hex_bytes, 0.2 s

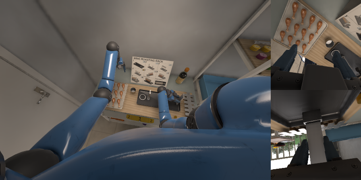R 412 797 354, 83 54 -15, 18 0 98, 39. L -144 588 524, 0 100 0, 97 0 24, 94. Base. Head -14 60. Camera 904, 0 87 50, 100 0 0

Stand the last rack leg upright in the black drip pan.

8447FF834800800800FFF800800800800800800000800800800800800
